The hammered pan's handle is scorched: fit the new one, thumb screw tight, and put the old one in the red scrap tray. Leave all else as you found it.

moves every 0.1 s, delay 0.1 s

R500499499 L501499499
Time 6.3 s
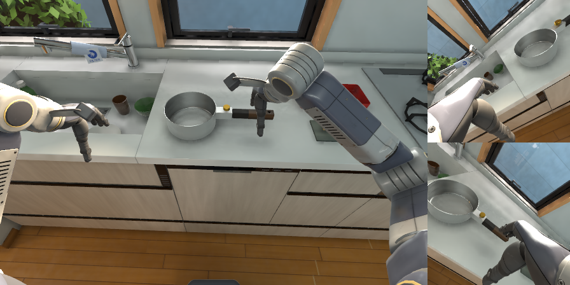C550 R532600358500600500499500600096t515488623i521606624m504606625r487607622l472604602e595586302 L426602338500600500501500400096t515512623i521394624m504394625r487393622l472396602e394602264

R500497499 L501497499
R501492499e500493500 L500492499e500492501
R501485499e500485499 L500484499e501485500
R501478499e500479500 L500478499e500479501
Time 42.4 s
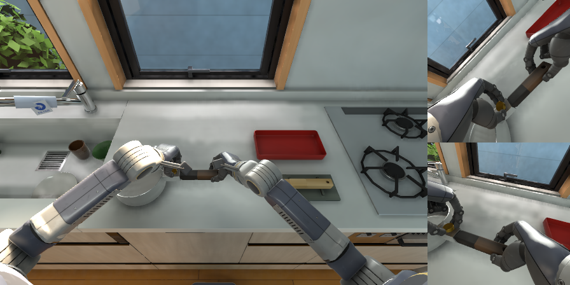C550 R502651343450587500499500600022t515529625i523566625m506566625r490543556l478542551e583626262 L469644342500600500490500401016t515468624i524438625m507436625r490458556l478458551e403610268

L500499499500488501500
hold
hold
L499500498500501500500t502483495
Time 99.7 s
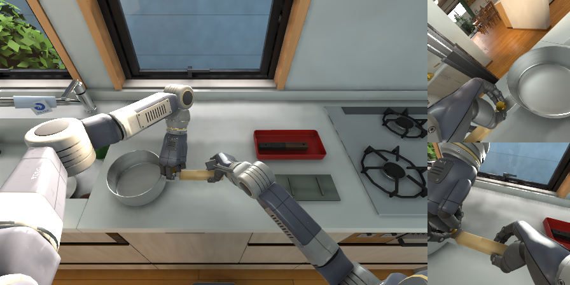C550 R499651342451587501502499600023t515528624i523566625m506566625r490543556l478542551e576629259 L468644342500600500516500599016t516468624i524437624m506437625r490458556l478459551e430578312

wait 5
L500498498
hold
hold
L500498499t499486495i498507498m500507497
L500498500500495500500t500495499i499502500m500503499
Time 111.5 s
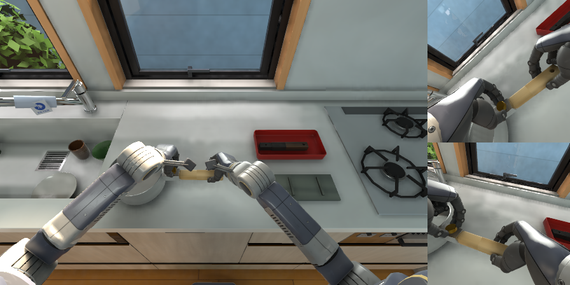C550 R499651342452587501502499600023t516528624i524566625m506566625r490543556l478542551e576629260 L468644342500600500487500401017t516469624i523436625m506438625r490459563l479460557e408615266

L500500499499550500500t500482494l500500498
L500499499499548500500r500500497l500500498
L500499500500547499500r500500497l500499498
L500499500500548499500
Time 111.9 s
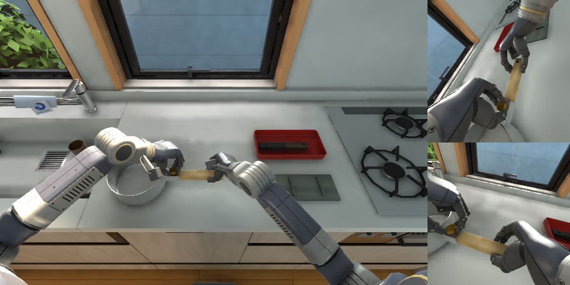C550 R499651342452588501502499600023t515528624i524566625m506566625r490543556l478542551e576628260 L468644342499600499425499434016t516468624i524437625m506438625r490459560l479460555e396602270

L500499499500549499500m500508497r500499497l500499498
L501499499500552499500
L501499499500556500500e526480547
L502499499500558500500r499499499l500499499
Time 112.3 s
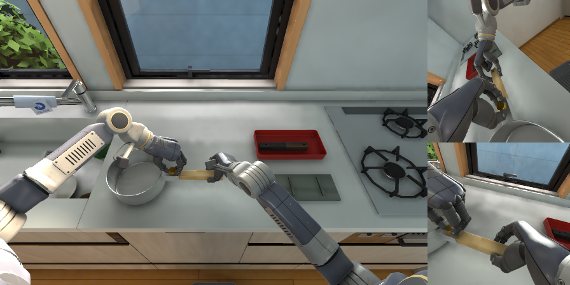C550 R499651342452588501502499600023t515528624i524566625m506566625r490543556l478542551e576628260 L468644342500600499400500504016t516468624i524437625m506438625r491459557l478459552e400595283

L502499499500559500500
L502499499500559500500e544475541
L501499499500558500500
L501499499500558500500
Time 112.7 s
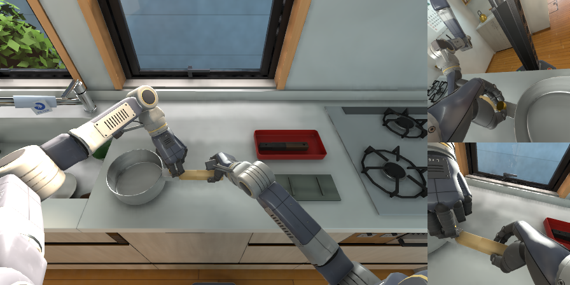C550 R499651342452588501502499600023t515528624i524566625m506566625r490543556l478542551e576629259 L468644342500600499450501587016t516468624i524437625m506438625r490458556l478458551e421583306

L501499498500556500500e537484518
L500498498501537500500
L499498499501516501500
hold
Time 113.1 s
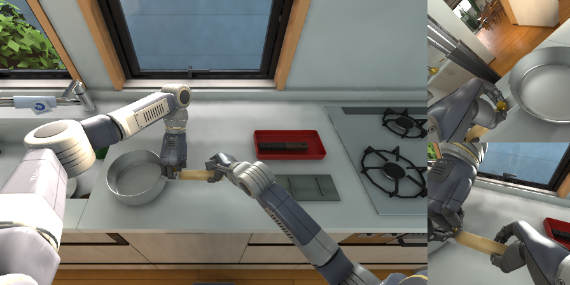C550 R499651342452587501502499600023t515528624i524566625m506566625r490543556l478542551e576629259 L468644342500600500512500599016t516468624i524437625m506438625r490458556l478458551e429579311

hold
L500499499500500500500
Rt501521493i499491498m500490496
L500499498t499485495i498507498m500507497r500499500
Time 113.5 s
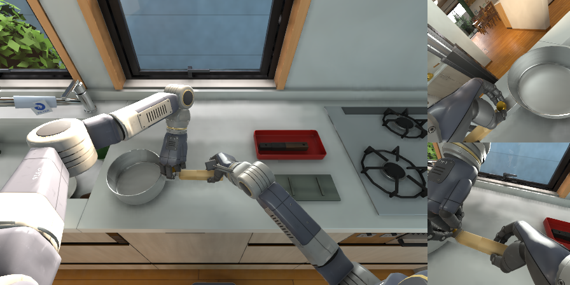C550 R499651342452587501502499600023t516528624i524566625m506566625r490543556l478542551e576629259 L468644342500600500517500599016t516468624i524437625m506438625r490458556l478458551e431579312

L500499499500499500500t500494498i499503499m500503499
L500499500500496500500t500501500i500499500m500499500r500501500
L500499499500478500500t500502500i501498500m500498500r500501500
L499499499500457500500t500503500i500497500m500497500e476510489
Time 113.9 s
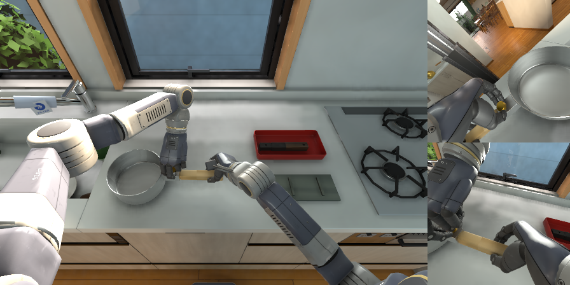C550 R499651342452587501502499600023t516528624i524566625m507566625r490543556l478542551e576629259 L468644343499600499509501600019t516470624i524436625m506437625r490458556l478458551e431579312

L498499499500448500500i500497500m500497500
L498499498501446500500i500499500e460516476
L499499498501446500500t500501500
L499499498500446499500t500501500m500498500r500500501l500501501e461520464
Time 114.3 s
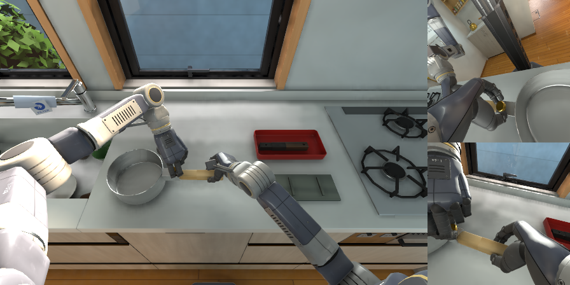C550 R499651342452587501502499600023t516528624i524566625m507566625r490543556l478542551e576629259 L468644343499600500436500577024t516472624i524433625m506433625r490458556l478458551e417585304

L500500498500446499500r500500502
L500500497500446500500t500501500i500499500r500500503l501502502e468520456
L500499497500446500500t500501500r500501504l501502502
L501499497500448500500t500502501r500501504l501502503
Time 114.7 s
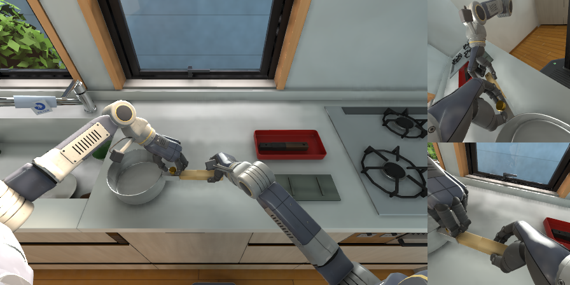C550 R499651342452588501502499600023t516528624i524566625m507566625r490543556l478542551e576629259 L468644342500600499400500504025t516473624i524433625m506432625r490459559l478460553e401593286

L502500498500450500500r500501505e494523464
L502500498500452500500i500499501r500500502
L502499498500453500500r500500502l500500502e508524476
L501499499500453500500r500500502
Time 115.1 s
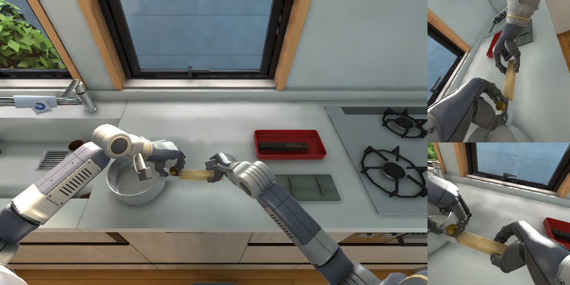C550 R499651342452588501502499600023t516528624i524566625m507566625r490543556l478542551e576629260 L468644342500600499425500434028t515475625i524432625m506432625r490460563l479461556e397603270

L501500499500452501500
L501500499500449501500r500500502l501500502
L501499500501452501500
L500500500500471501500
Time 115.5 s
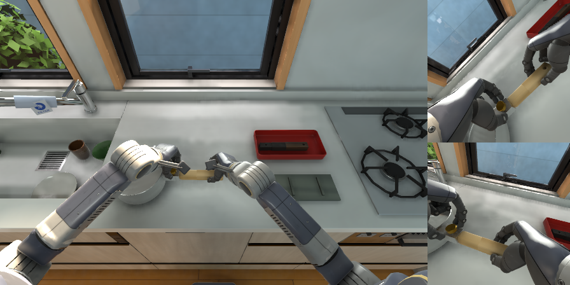C550 R499651342452588501502499600023t516528624i524566625m507566625r490543556l478542551e576629260 L468644342501600500490500401028t515475625i524432626m506432625r490460565l479461558e407615265

L500501500500489501500l500500501
hold
hold
hold
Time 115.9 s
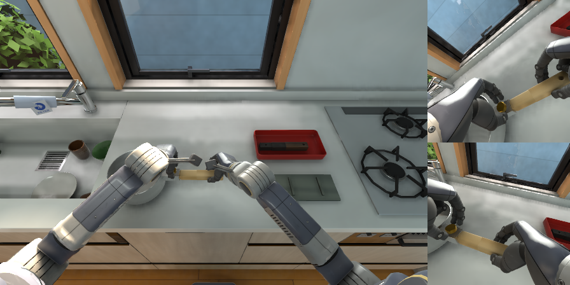C550 R499651342452588501502499600023t515528624i524566625m507566625r490543556l478542551e576629260 L468644342501600501508501400028t515475625i524432626m506432625r490460566l479461559e414619266

hold
Lt500494500i499507500m501505500
hold
L499500499500501500500t500494500m500505500
Lt500497499i500502499m500501499
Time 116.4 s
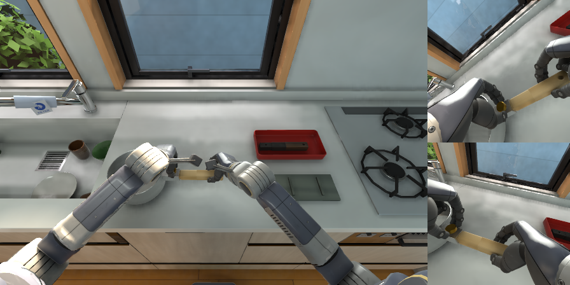C550 R499651342452587501502499600023t515528624i524566625m507566625r490543556l478542551e576629260 L468644342500600501507501400020t515471625i524437626m507436625r490460566l479461559e414619267

L500499499500502500500t500490497i499505498m500503498r500500499l500499499
L500499499500505500500t501482494i499509497m500507497r500500497l501499498
L500499499500512500500t501479493i498511497m499509497l501499497e489493498
L500499499500521500500i499511496r500500497
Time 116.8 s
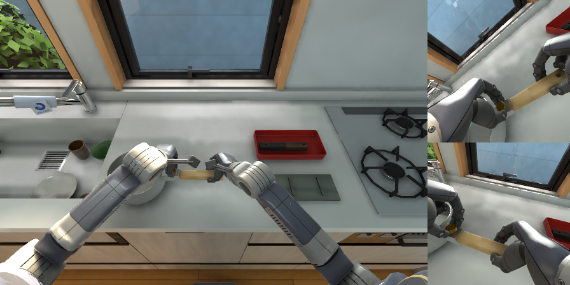C550 R499651342452587501502499600023t516528624i524566625m507566625r490543556l478542551e576629260 L468644342501600500501500400017t516469624i524437625m507437624r490460564l479461558e413619266

L500500499500535500500t501480493i498512496m499509497r500500497l501500498
L499500499500547500500r500500497l500500498
L499500499500550500500r500500497l500500498
L499499500499549500500
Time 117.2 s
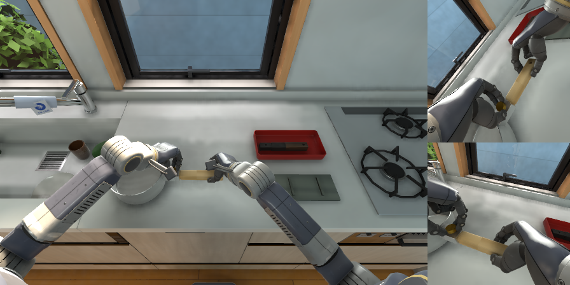C550 R499651342452587501502499600023t516528624i524566625m507566625r490543556l478542551e576629260 L468645342500600500446500416015t516468624i524438625m505438625r490460561l479460555e402611265

L499499500499548500500r500499497l500499498
L500499500500549499500
L500499500500551499500
L501499500500554500500t500480493r500499498l500499498
